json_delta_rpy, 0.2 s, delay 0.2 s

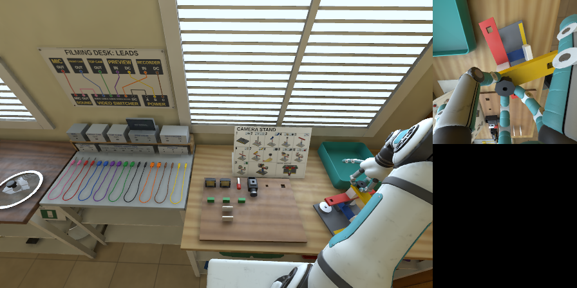R 495 -417 1021, 0 0 -100, -54 84 0, 34, tips 0 -25 146, 113 -36 129, 15 20 147, -15 20 147, -112 -36 129. Base. Camera 23 187 1720, 70 3 -71, 4 -100 0

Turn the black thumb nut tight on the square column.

{"arm": {"position": {"x": -0.2, "y": 0.1, "z": 0.6}, "rotation": {"roll": 0.1, "pitch": 0.1, "yaw": -21.7}, "grip": 0.10, "thumb": {"thumb_x": 0.0, "thumb_y": 5.1, "thumb_z": -2.7}, "index": {"index_x": -3.3, "index_y": 1.1, "index_z": 2.4}, "middle": {"middle_x": -2.9, "middle_y": -2.8, "middle_z": -2.4}, "ring": {"ring_x": 2.6, "ring_y": -3.4, "ring_z": -2.6}, "little": {"little_x": 4.2, "little_y": 2.0, "little_z": 3.2}}}
